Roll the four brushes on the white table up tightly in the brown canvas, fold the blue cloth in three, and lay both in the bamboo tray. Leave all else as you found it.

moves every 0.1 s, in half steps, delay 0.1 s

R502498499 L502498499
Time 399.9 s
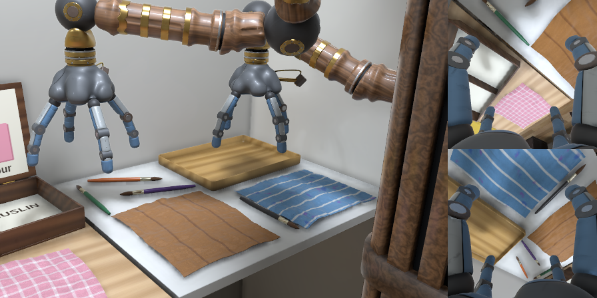C519 R522587536500600500419500442195t500390679i609500679m500609679r391500679e608548486 L431583488500600500582500558195t500610679i610500679m500390679r390500679e536517487

Le496514486
Le493534465
Le489546449
L501500497e486548444
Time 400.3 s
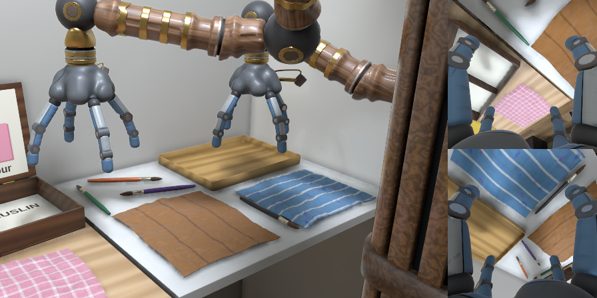C519 R523587536500600500419500442195t500390679i609500679m500609679r391500679e608548486 L432583488500600499582500558195t500610679i610500679m500390679r390500679e535520483

R501500497 Le484544445
Le481542444
Le479538445
Le478536446
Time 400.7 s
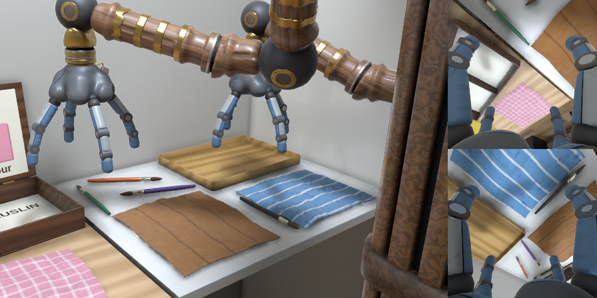C519 R522587536500600500419500442195t500390679i609500679m500609679r391500679e608548486 L431583488500600499582501558195t500610679i610500679m500390679r390500679e533530470

L502498499e476532447
Le474530448
Le472526449
Le471524450
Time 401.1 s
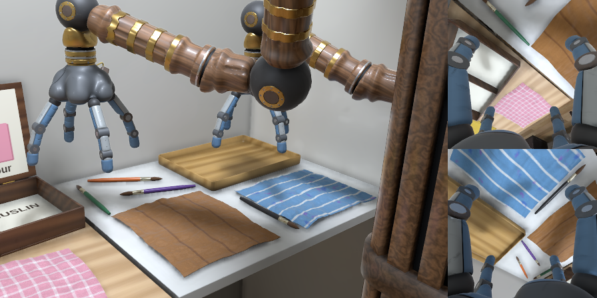C519 R522587536500600500419500442195t500390679i609500679m500609679r391500679e608548486 L431583488500600499582501558195t500610679i610500679m500390679r390500679e528538458

Le473520453
Le472516456
Le472514461
Le474512464
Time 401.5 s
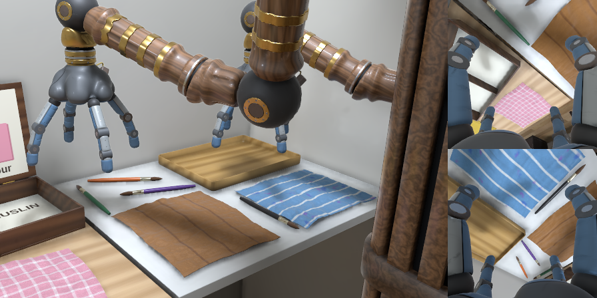C519 R522587536500600500419500442195t500390679i609500679m500609679r391500679e608548486 L431583488500600499582501558195t500610679i610500679m500390679r390500679e522542447

Le476510468
Le478508471
Le478506474
R502498499 Le480506477
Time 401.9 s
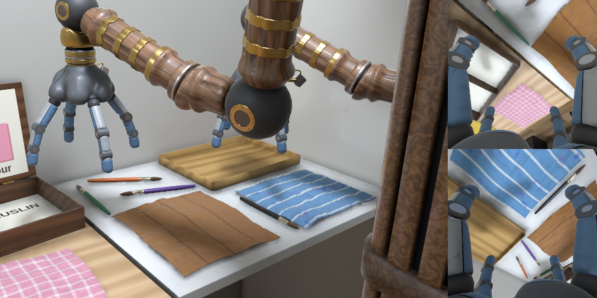C519 R522587536500600500419500442195t500390679i609500679m500609679r391500679e608548486 L431583488500600499582501558195t500610679i610500679m500390679r390500679e517545439

hold
hold
hold
R509500499500504500500t500504500i496500500m500496500r504500500 L512500497500512500500t500496500i496500500m500504500r504500500
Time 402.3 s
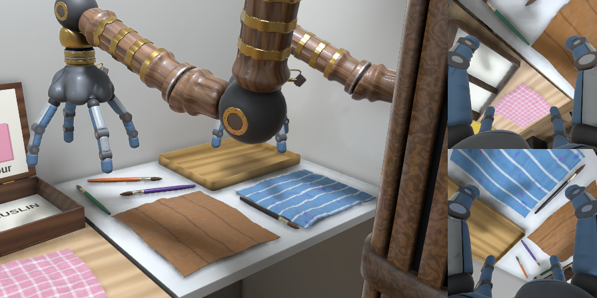C519 R522587536500600500419500442195t500390679i609500679m500609679r391500679e608548486 L431583488500600500582500558195t500610679i610500679m500390679r390500679e515546435

R517502497500508500500t500509500i491500500m500491500r509500500 L526504494500528500500t500490500i490500500m500510500r510500500
R526504494500510500500t500511500i489500500m500489500r511500500 L541508487501544502500t500489500i488500500m500512500r512500500
R534506491500514500500t500509500i489500500m500489500r511500500 L554510482501558502500t500491500i489500500m500511500r511500500
R543508491500520500500t500507500i490500500m500490500r510500500 L562512482502568499500t500494500i490500500m500510500r510500500
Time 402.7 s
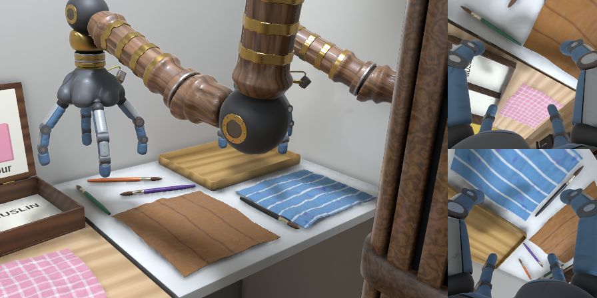C519 R526588536500600500415500447178t500401679i599500679m500599679r401500679e611549485 L438585486499600500593501536177t500599679i598500679m500402679r402500679e515547427

R550510490500524500500t500506500i496500500m500496500r504500500 L564514483501570497500t500495500i496500500m500504500r504500500
R553512492500526500500t500506500i496500500m500496500r504500500 L565516485499570498500t500494500i496500500m500504500r504500500
R555512491500526500500t500498500i495500500m500495500r505500500 L567516484499572498500t500498501i490500501m500510501r510500501
R558512489500526500500t500506502i480500501m500480501r520500501 L567514484501572497500t500503500i499500500m500501500r501500500
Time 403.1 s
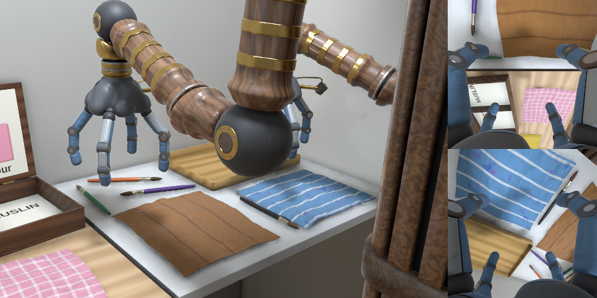C519 R537590534500600500407500464162t500409679i591500679m500591679r409500679e619549479 L451588483499600499599501483162t500591679i591500679m500409679r409500679e513549407

R558512489500526500500t500501500i500500499m500500499r500500499 L567514484501572497500t500499499i501500499m500499499r499500499
R558512489500528500500t500508500i493500500m500493500r507500500 L564514483501572497500t500491500i489500500m500511500r511500500
R558514489500528500500t500499498i509500499m500509499r491500499 L564516483501572497500t500498500i501500500m500499500r499500500e471484434
R558514489502526499500t500498499 L564514483500570500500t500501500e463480436
